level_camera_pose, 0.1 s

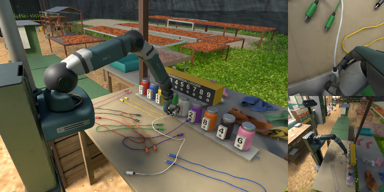R 218 633 973, 77 64 -2, -59 72 37, 0, tips 24 35 105, 19 57 107, 6 40 64. Base. Camera 1540, 0 46 89, 100 0 0
R554658493577564498441572537000t500500500i500500500m500500500 B500500500

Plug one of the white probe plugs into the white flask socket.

R557657494577564498440572535000t497518488i505480486
